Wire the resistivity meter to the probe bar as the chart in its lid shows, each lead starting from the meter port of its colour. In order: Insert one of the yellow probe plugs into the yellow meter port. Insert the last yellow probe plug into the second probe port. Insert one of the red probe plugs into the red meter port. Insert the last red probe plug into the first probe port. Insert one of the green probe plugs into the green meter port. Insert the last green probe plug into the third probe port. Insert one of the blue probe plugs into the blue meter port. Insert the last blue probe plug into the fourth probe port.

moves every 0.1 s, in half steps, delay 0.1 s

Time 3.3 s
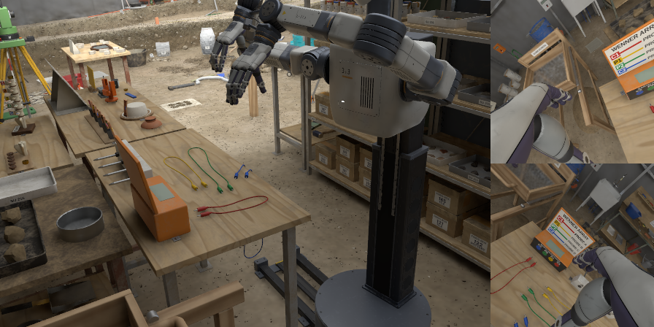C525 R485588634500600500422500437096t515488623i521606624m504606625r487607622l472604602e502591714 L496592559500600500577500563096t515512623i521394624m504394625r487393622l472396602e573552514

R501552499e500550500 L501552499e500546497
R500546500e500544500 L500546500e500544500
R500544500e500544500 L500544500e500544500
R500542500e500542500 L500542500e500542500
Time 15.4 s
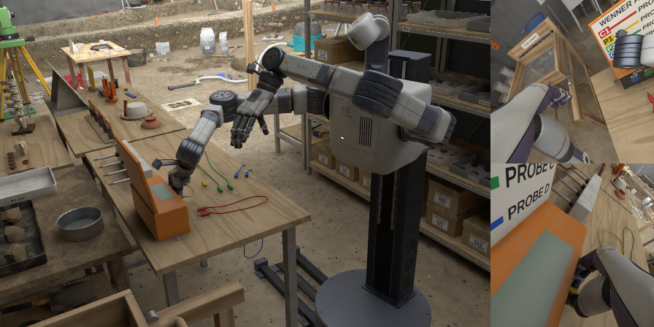C525 R431685594493600497456499590007t511536623i522558624m506559625r490543556l478542551e473626649 L497621559500600500577500563096t515512623i521394624m504394625r487393622l472396602e573582514

R490504490499500501500
R488504492
R487502493499500501500
R488500489t508525489i499488496
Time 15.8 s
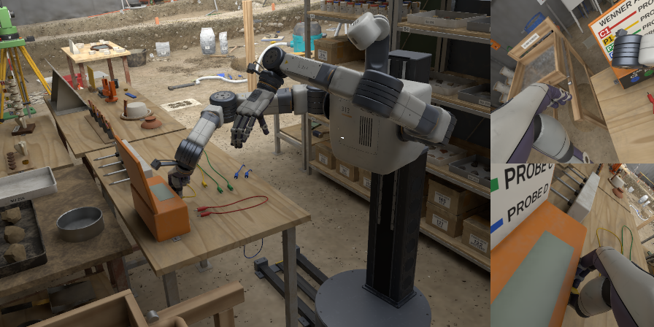C525 R430685594493600498457499590007t510536623i522558624m507559624r490543556l478542551e473626649 L497621559500600500577500563096t515512623i521394624m504394625r487393622l472396602e573582514

R490500485
R491502483497500500500t511525489
R490504482496502502500t509526488m498487494
R485504483497504503500
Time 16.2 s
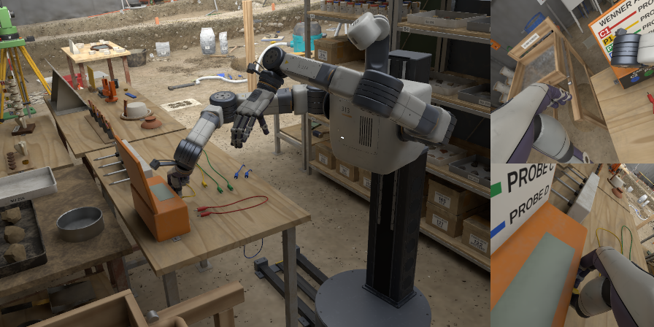C525 R430685594493600497458499591007t510537623i523558625m507559624r490543556l478542551e473627648 L497621559500600500577500563096t515512623i521394624m504394625r487393622l472396602e573582514

R483504486
R484504488499502501500
R487502488497500500500
R494502495497488500500e499490510
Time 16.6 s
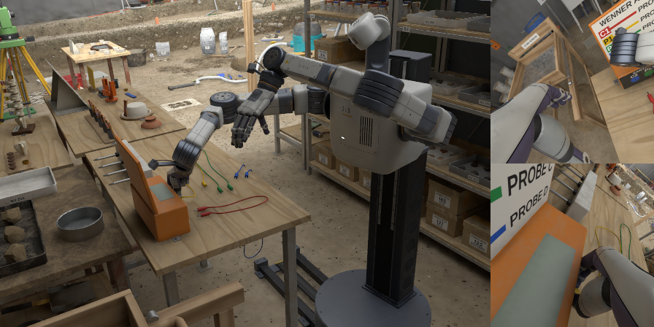C525 R430685594492600498461499592006t508538622i523559625m505560625r490543556l478542551e473627647 L497621559500600500577500563096t515512623i521394624m504394625r487393622l472396602e573582514

R501502501500478500500
R501502501500484500500
hold
hold
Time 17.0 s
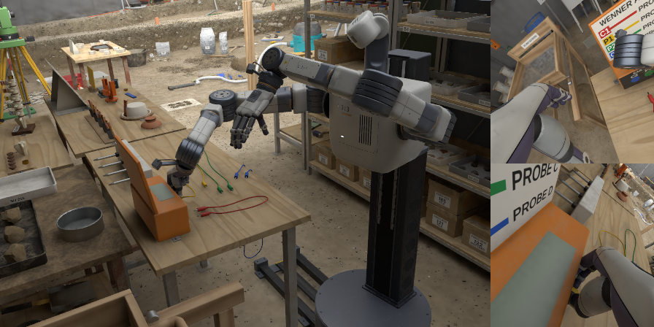C525 R430685594493600497452499588006t511538623i523559625m505560625r490543556l478542551e473625650 L497621559500600500577500563096t515512623i521394624m504394625r487393622l472396602e573581514

Rt505519492i499490496m500489495
R500498497500500500500t501507498i500497499m500496499
R501492499t500499500i500501500m500501500
R501484501499502499500t500497500i500503500m500503500
R506472505494504497500t500496500i500504500m500504500
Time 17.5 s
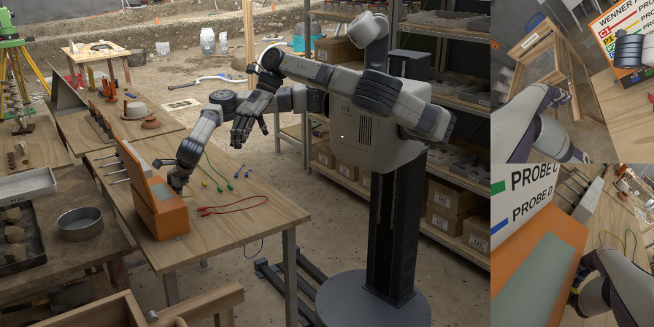C525 R430684594493600496452500588009t511536623i523561625m505561626r490543556l478542551e473625651 L496621559500600500577500563096t515512623i521394624m504394625r487393622l472396602e573581514

R510468507490506496500i500504500m500503500
R512470508487506496500t501496501i500502500r500498502l500499502
R510476510487506496500t503497501r500499504
R507488504t503497501r500498507l501498505
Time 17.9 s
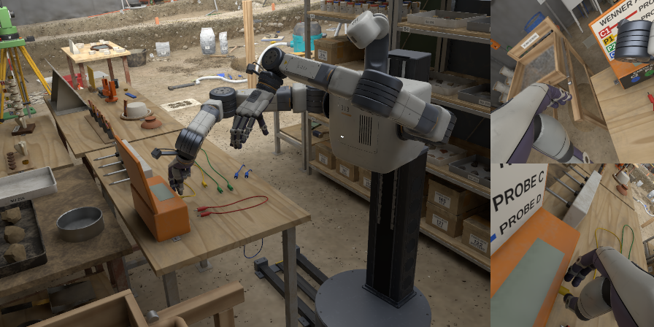C525 R432677595495599489456508590017t511532623i523564625m505564625r490542557l478541552e473623656 L497621559500600500577500563096t515512623i521394624m504394625r487393622l472396602e573581514

R501496501499502499500t503498501m501501500l501499503
Rr500500504l501498503
Rr500500502l501499503
Ri500501500r500500502l500500501
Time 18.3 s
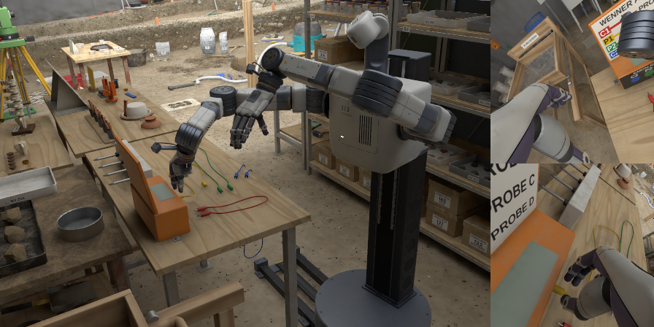C525 R433676595495599487458510590020t515529624i523564625m506565625r490541564l479539557e473623656 L496621558500600500577500563096t515512623i521394624m504394625r487393622l472396602e573581514

Rt500495501i500507502m499496498l500501501
Rt500483502i498520503m499485486r500499501
Rt500469501i497532501m499478466r500499501l500500501
Rt500466498i493532497m500483460l500500501
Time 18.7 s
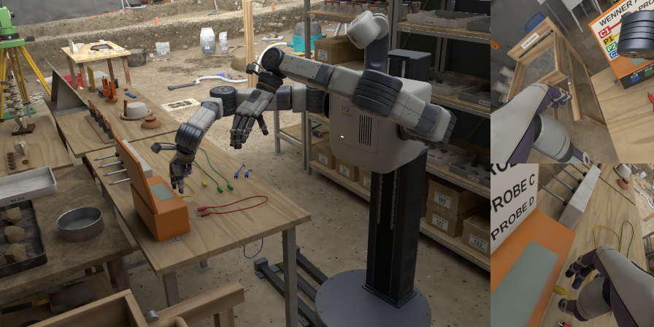C525 R433676596495599487458510590040t515512627i522586628m505548608r490540565l478540558e473623656 L496621559500600500577500563096t515512623i521394624m504394625r487393622l472396602e573581514

Rt501475496i494520495m501496471r500500501
Rm501500485l501500501
hold
Rm500500495
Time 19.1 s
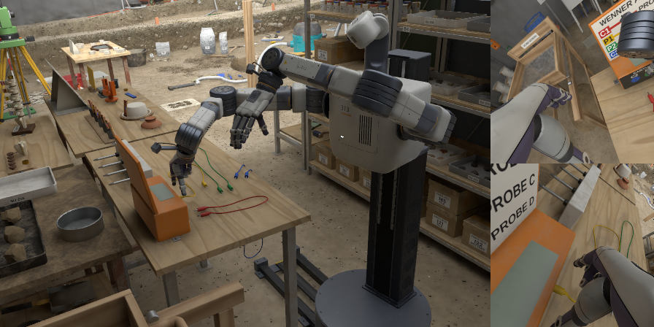C525 R433676596495599487458510590069t515488623i516601625m506543577r490540566l479540559e473623656 L497621559500600500577500563096t515512623i521394624m504394625r487393622l472396602e573581514

hold
Rt500505501i499495500
Rt499512501i499489500
Rt500515501
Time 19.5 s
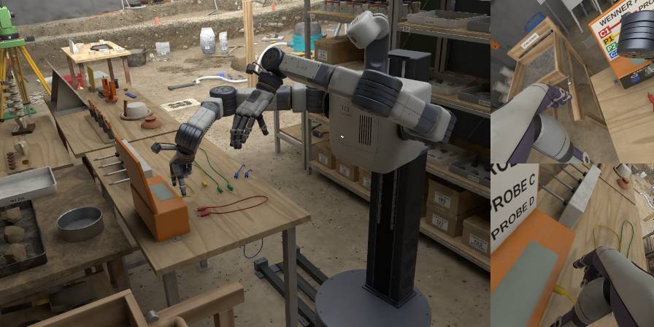C525 R433676596495599487458510590060t515493624i515595627m506543574r490540566l479540559e473623656 L497621559500600500577500563096t515512623i521394624m504394625r487393622l472396602e573581514

Rt500513497i500495498
Rt500511490i500492487
Rt501512483i501489482
Rt501510486i501490485
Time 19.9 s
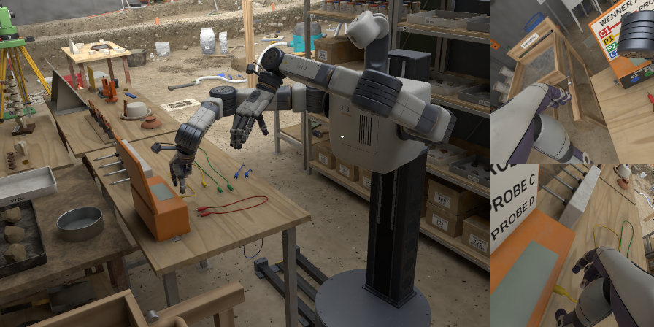C525 R433676596495599487458510590035t516511615i515580614m506543574r490540566l479540559e473623656 L496621559500600500577500563096t515512623i521394624m504394625r487393622l472396602e573581514

Rt501511491i502491493
Rt500510497i501490499
Rt501510499i501492500
Rt500503499i500498499m500500499r500500499
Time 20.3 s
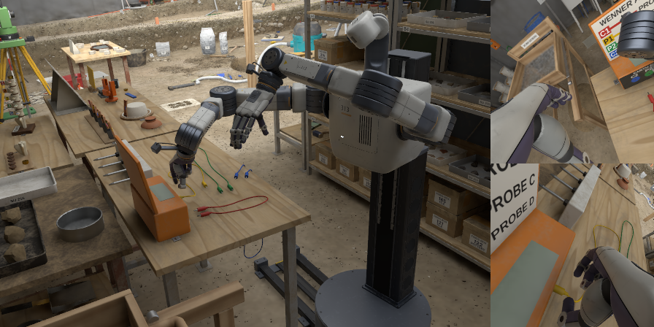C525 R433676596495599487458510590017t517524606i517569608m506543574r490540566l479540559e473623656 L496621559500600500577500563096t515512623i521394624m504394625r487393622l472396602e573581514

Rt500498500i501496500m500501500r500500499
Rt500501500i500498499m500500501
Rt500503499i501491497m500500498r500500498l500500499
Rt500502500i500498500m500500501r500500501l500499500
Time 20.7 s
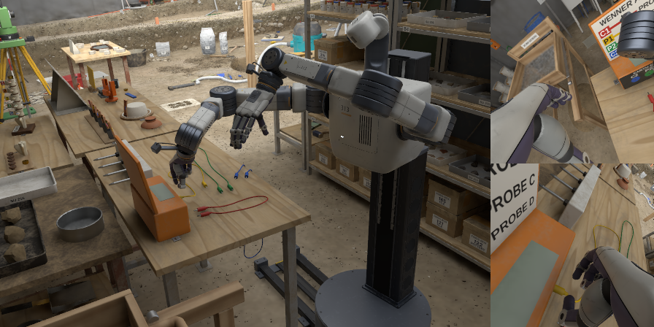C525 R433676596495599487458510590013t517526606i518565606m506543574r490540565l479540559e473623656 L496621559500600500577500563096t515512623i521394624m504394625r487393622l472396602e573581514

Rt500502499i500498500m500500501r500500501
R500502500t501508498i501494498m500500499r500500499l500500499
R500506500t500501500i500499500m500501500r500501500l500501500
R500514500t500499502i499503502m500500501r500500501l500500501
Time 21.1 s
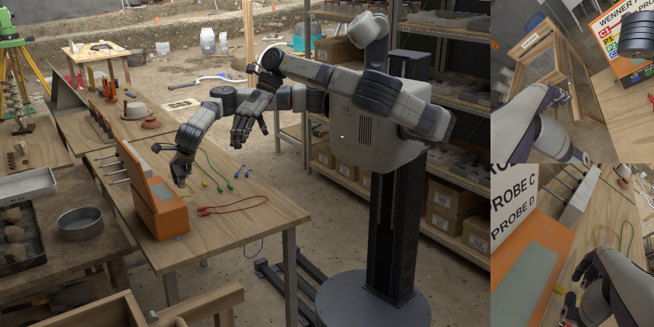C525 R433677596495599487458510590005t517531605i518560605m506543573r490540565l479539558e473623656 L497621559500600500577500563096t515512623i521394624m504394625r487393622l472396602e573581514

R500522500t500497502r500500501
R500530500
R500534500i500501500
R500536500e500510497
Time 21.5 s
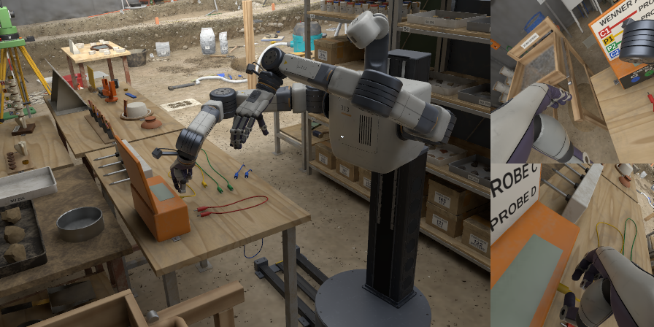C525 R433683596496599487458510590010t517529607i517565608m506543575r490540566l479539560e473626656 L497621559500600500577500563096t515512623i521394624m504394625r487393622l472396602e573581514

R500534500e500508497
R500528500e500510497
R500520500e500508497
R500514500
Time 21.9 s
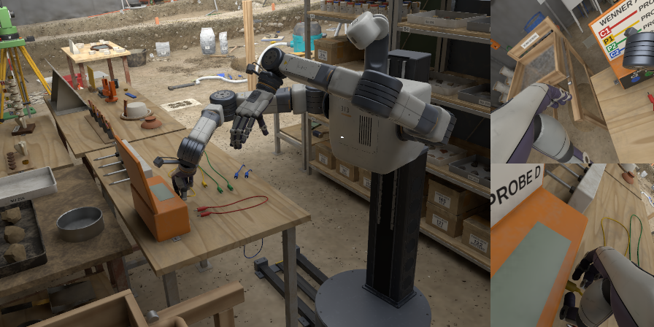C525 R433689595495599487458510590010t517529607i518565608m506543575r490540566l479539560e473628656 L496621559500600500577500563096t515512623i521394624m504394625r487393622l472396602e573581514

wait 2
R500500500
hold
Rt500505500i500495500
hold
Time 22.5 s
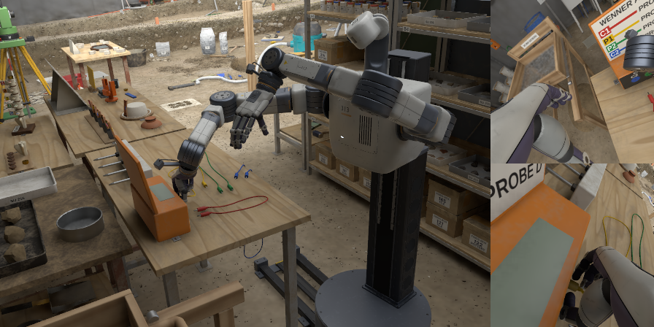C525 R433690596495599487458510590009t517530607i518564608m506543575r490540566l479539560e473628656 L497621559500600500577500563096t515512623i521394624m504394625r487393622l472396602e573581514

Ri501495500
Rt500502500i501495500
Ri501495500
Rt501502498i501495497m500500499
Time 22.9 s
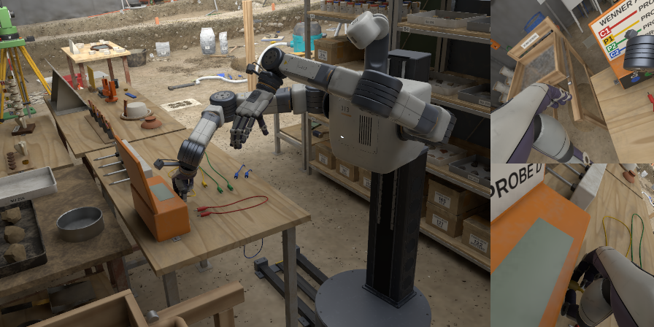C525 R433690596495599487458510590003t517533607i519559609m506543575r490540566l479539560e473628656 L497621559500600500577500563096t515512623i521394624m504394625r487393622l472396602e573581514

Rt502513492i503487491m500500497r500500497l500501498
Rt503522485i504480484l501500497
R499500499t503524484i504478483m500500497r500500497l501500497
R494498492499500501500t504524485i504477484m500500497r500500497l501501497
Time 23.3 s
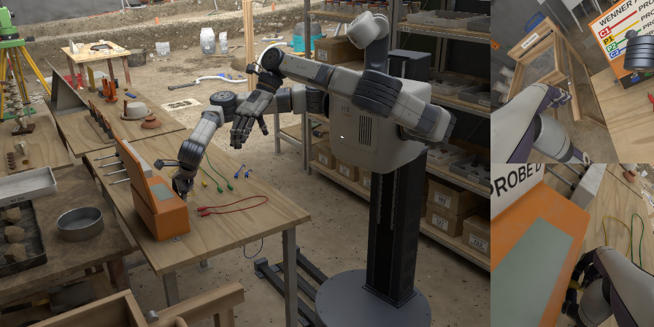C525 R433690596496599487458510590000t517536604i519557606m506543571r490540563l479539557e473628656 L496621559500600500577500563096t515512623i521394624m504394625r487393622l472396602e573581514

R490498488497500503500m500500497r500500497l501500498
R487498485496500502500m500500497r500500497l500500498
R484498482496500502500t505523485i506476483m500500497r500500497l500500498
R482498478
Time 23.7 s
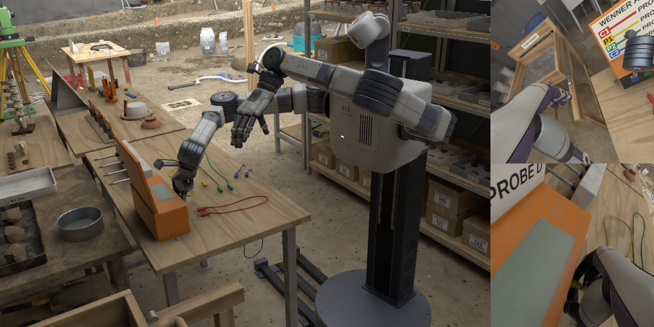C525 R432690595495599486458511590000t515537604i518558608m506543567r490540560l479540554e473628655 L497621559500600500577500563096t515512623i521394624m504394625r487393622l472396602e573581514

R484498476t506522485i506475481m500500497r500501498l500501498
R488498478
R492496485499498501500t506517491i507474478m500501497r499501498l500501498
R490494490t506517493i507474477m500501499
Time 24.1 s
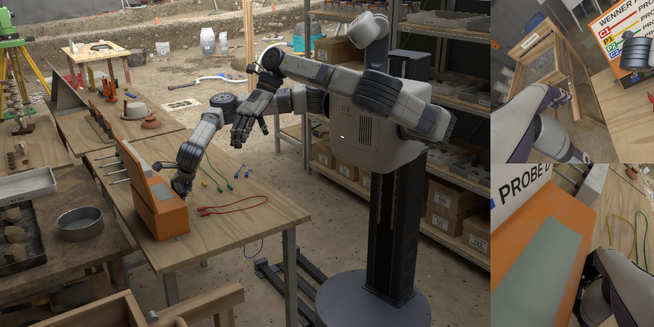C525 R432691592494599485458511590000t515544598i518555610m506545564r490541557l479541552e473629653 L497621559500600500577500563096t515512623i521394624m504394625r487393622l472396602e573581514

R489494495
R492492503503500500500r500502499l500501499
R495492511506500497500
R496492510
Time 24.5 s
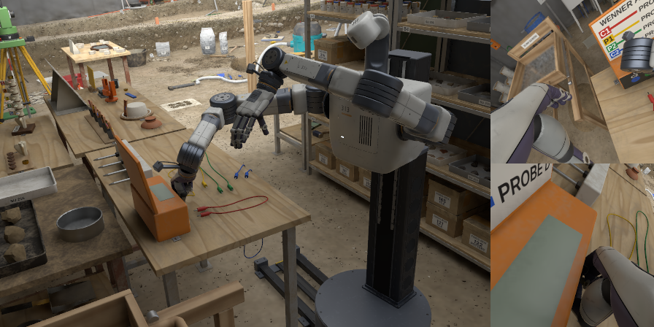C525 R432692593495599486458511590000t516544598i519552609m506546563r490543556l478542551e473629653 L497621558500600500577500563096t515512623i521394624m504394625r487393622l472396602e573581514

hold
hold
hold
Rt505516492i506478479m500499500
Rt504510498i504485486m500499502r500499502l500499501
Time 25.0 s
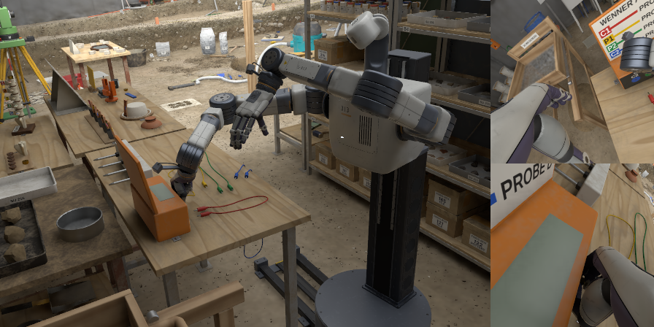C525 R432692593496599487457510590000t516544598i519552609m506546563r490543556l478542551e473629653 L496621558500600500577500563096t515512623i521394624m504394625r487393622l472396602e573581514

R496490510t503496505i501500494m500497505r500499503l501498505
Rt502487508i499512498m500499506r500498508l501498508
Rt502486508i499513498m500499510r500499505l501498506
Rt500486505i499511497m500500509l500499504
